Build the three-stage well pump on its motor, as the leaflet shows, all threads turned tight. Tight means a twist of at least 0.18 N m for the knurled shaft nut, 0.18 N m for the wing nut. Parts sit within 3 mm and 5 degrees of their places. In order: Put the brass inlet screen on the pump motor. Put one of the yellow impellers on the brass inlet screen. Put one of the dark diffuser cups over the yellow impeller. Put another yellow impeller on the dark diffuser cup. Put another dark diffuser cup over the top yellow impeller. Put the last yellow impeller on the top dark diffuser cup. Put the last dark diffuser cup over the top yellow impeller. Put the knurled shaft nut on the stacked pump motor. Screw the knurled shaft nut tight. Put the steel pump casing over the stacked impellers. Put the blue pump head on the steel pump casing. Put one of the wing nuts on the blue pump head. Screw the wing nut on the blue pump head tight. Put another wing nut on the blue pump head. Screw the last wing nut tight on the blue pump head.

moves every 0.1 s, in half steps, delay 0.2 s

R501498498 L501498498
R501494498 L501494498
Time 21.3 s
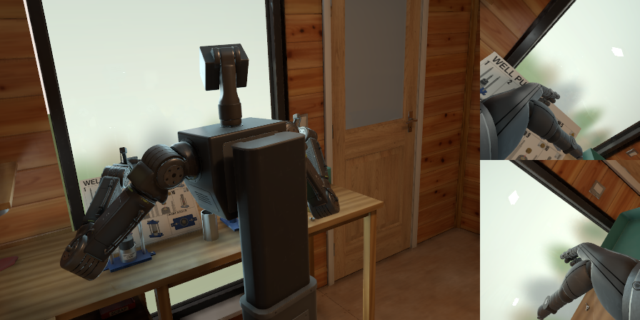C515 R523570645403488520518516597081t513490603i518589604m503590605r489590602l476588586e566626560 L405578580564504577577493436081t513510603i518411604m503411605r489410602l476412586e392611465

R501482498e500484500 L501482498e500484500
R501464498e500466500 L501464498e500466500
R501446498e500450502 L501446498e498450500
R501436496e503442505 L501436498e497444503
R500434498e504442507 L500436498e497442505
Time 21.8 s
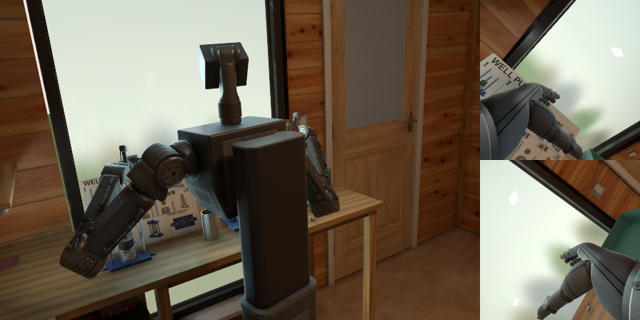C515 R523566645403488520518516597081t513490603i518589604m503590605r489590602l476588586e566622560 L405574580564504577577493436081t513510603i518411604m503411605r489410602l476412586e392607466

R500438498e501442506 L500438498e499444502
R500442498e500444502 L500442498e500444500
R501444498e500444500 L501442498e500444500
R501446498e500446498 L501446498e502444500
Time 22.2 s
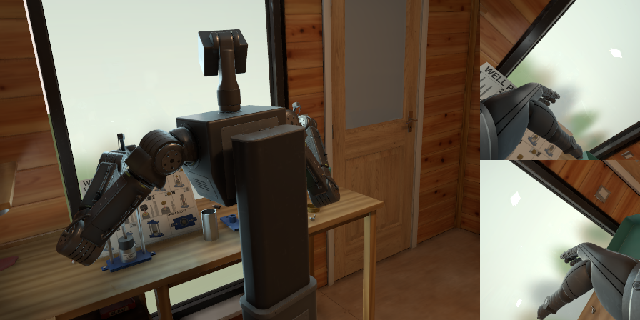C515 R523556645403488520518516597081t513490603i518589604m503590605r489590602l476588586e566612561 L405564580564504577577493436081t513510603i518411604m503411605r489410602l476412586e391598466

R501452498e497448495 L501452498e503446497
R501464498e494458491 L501466498e505456495
hold
hold
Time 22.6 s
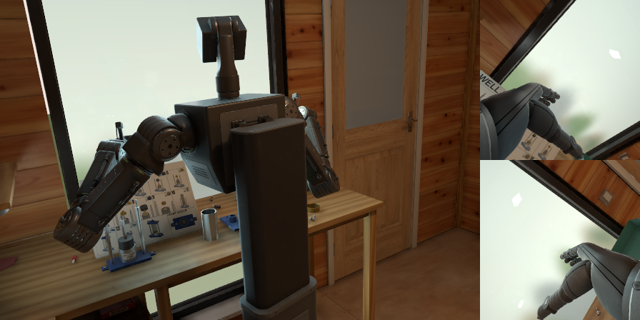C515 R523548645403488520518516597081t513490603i518589604m503590605r489590602l476588586e566604561 L405556580564504577577493436081t513510603i518411604m503411605r489410602l476412586e392589466

hold
hold
hold
B499496497
B497489493
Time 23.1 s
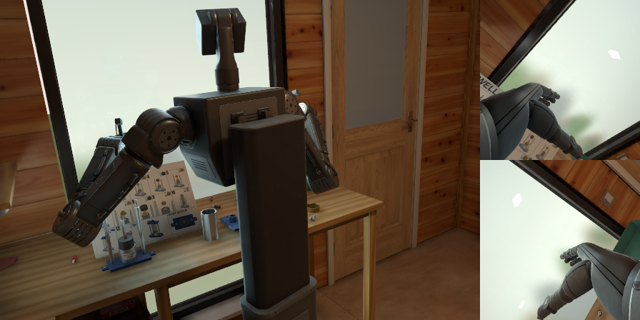C515 R523546645403488520518516597081t513490603i518589604m503590605r489590602l476588586e566602560 L405554580564504577577493436081t513510603i518411604m503411605r489410602l476412586e392588466

B495480487
L511496502 B493471481
B491463475
B488456471
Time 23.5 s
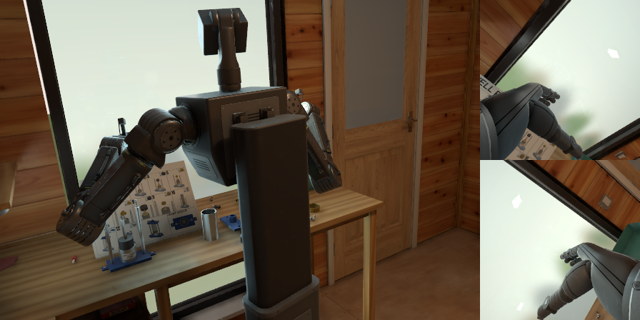C515 R531546646403488522520515597081t513490603i518589604m503590605r489590602l476588586e575602561 L412555584566503575575493434081t513510603i518411604m503411605r489410602l476412586e398588473

B487450467
B485445464
B484440460
B483437458
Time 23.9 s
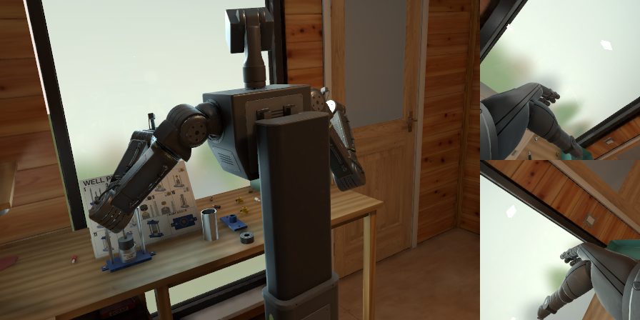C515 R564546651406488531529516594081t513490603i518589604m503590605r489590602l476588586e600602561 L439554600572503569569493428081t513510603i518411604m503411605r489410602l476412586e416588490

B482436457
B482435457
B482436457
B483438458
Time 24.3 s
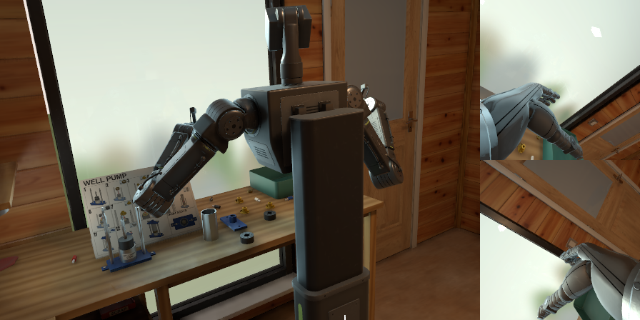C515 R609546652410488542541516590081t513490603i518589604m503590605r489590602l476588586e634602558 L479554617580504559559493420081t513510603i518411604m503411605r489410602l476412586e442588511

B484441460
B485444463
B487450467
B489456471
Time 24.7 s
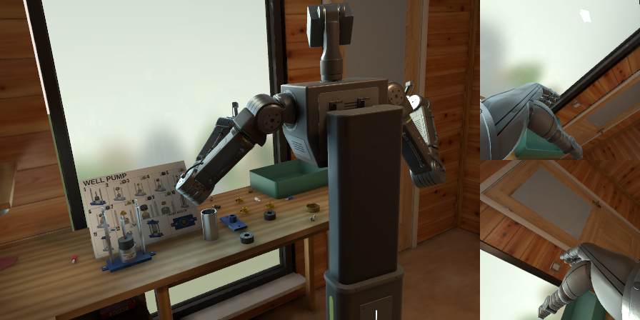C515 R652546647416488553551516584081t513490603i518589604m503590605r489590602l476588586e665602551 L519554628587504549549493413081t513510603i518411604m503411605r489410602l476412586e468588527

R493496496 B490463476
B492471481
B495480486
B497488492
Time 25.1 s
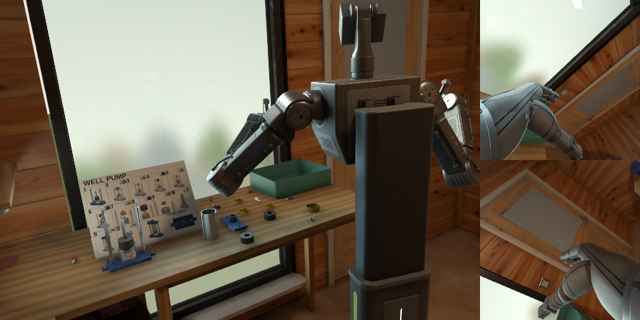C515 R681546641421488560558516580081t513490603i518589604m503590605r489590602l476588586e684602545 L547554633591504542542493409081t513510603i518411604m503411605r489410602l476412586e486587536

hold
hold
hold
hold
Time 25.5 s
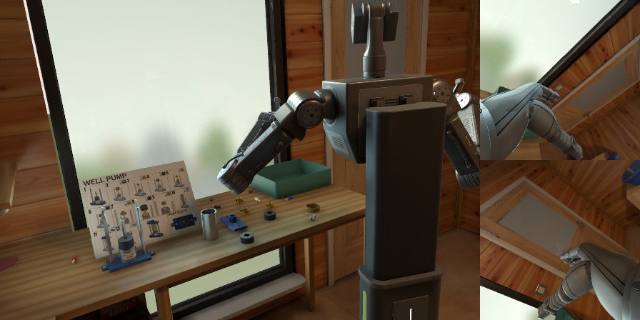C515 R688546638422488561560516579081t513490603i518589604m503590605r489590602l476588586e687602544 L554554634592504540540493409081t513510603i518411604m503411605r489410602l476412586e489587537

hold
hold
hold
hold
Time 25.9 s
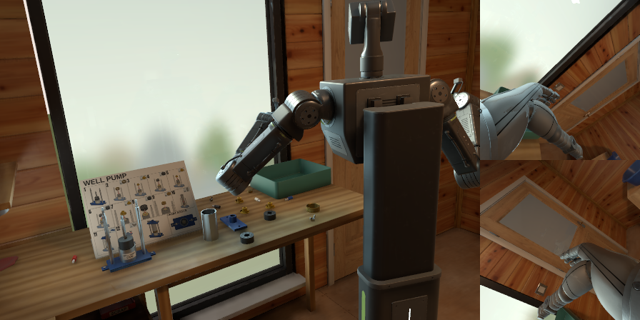C515 R687546639422488561560516579081t513490603i518589604m503590605r489590602l476588586e687602544 L553554634592504540540493409081t513510603i518411604m503411605r489410602l476412586e489588537

hold
L492516494497504507500
L488534493494506518500
L483562490492510529500
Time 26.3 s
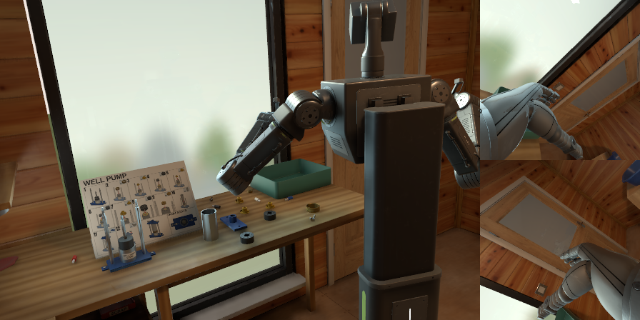C515 R687546639422488561560516579081t513490603i518589604m503590605r489590602l476588586e687602544 L553554634592504540540493409081t513510603i518411604m503411605r489410602l476412586e489587537

L479582489490514535500
L478598487489516540500
L479606489487516542500
L483612488488516544500
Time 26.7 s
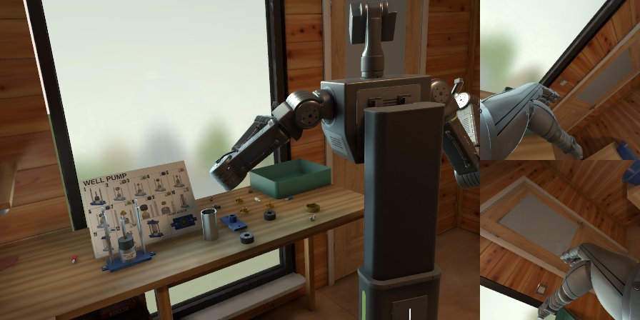C515 R687546639422488561560516579081t513490603i518589604m503590605r489590602l476588586e687602544 L551563633592517535536495407081t513510603i518411604m503411605r489410602l476412586e484581534

L485616489490516545500
L489622490490516545500
L493626489490516545500
L500630490492516545500
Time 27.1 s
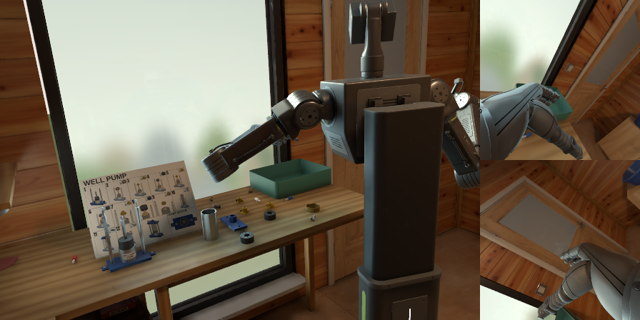C515 R687546639422488561560516579081t513490603i518589604m503590605r489590602l476588586e687602544 L547584630587543524528497404081t513510603i518411604m503411605r489410602l476412586e479574533

L504634491494514543500
L511636493495514540500
L517636494496512538500
L528636496497510531500
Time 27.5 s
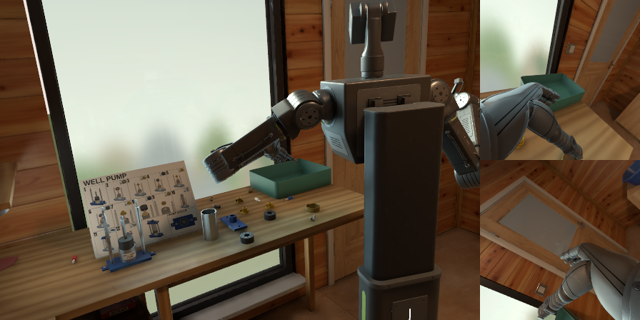C515 R687546639422488561560516579081t513490603i518589604m503590605r489590602l476588586e687602544 L547604629577562515521498402081t513510603i518411604m503411605r489410602l476412586e480576534

L534632496498508527500
L541624499497506521500
L543610500497504515500
L539586501e547542516
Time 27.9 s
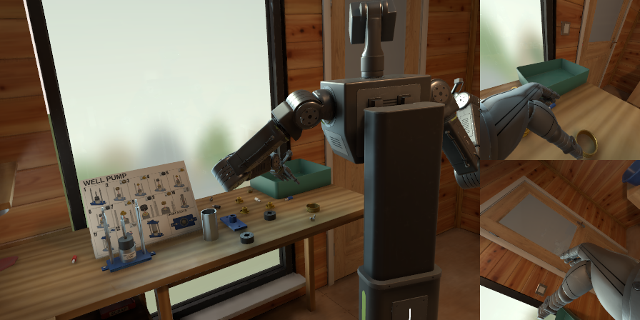C515 R687546639422488561560516579081t513490603i518589604m503590605r489590602l476588586e687602544 L551629629564576509514500401081t513510603i518411604m503411605r489410602l476412586e489588537

L531562501501500506500
L518536500
hold
L501504498500500500500
